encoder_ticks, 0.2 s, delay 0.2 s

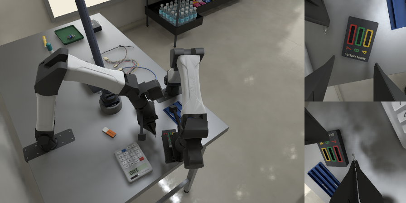R joints 72 21 102 39 94 -86, 245 89 42, 16 28 -95, -35 -88 -32, 3. L joints 27 31 84 76 81 5, 326 133 52, -24 -5 -97, 34 93 -13, 75. Camera 670 -161 814, -56 32 -76, 49 87 0
2865,2284,3203,2492,3114,1065,3,2353,2401,3008,2910,2973,2104,75

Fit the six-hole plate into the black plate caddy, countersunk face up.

2875,2313,3172,2514,3130,1070,0,2362,2429,2985,2929,2983,2097,75
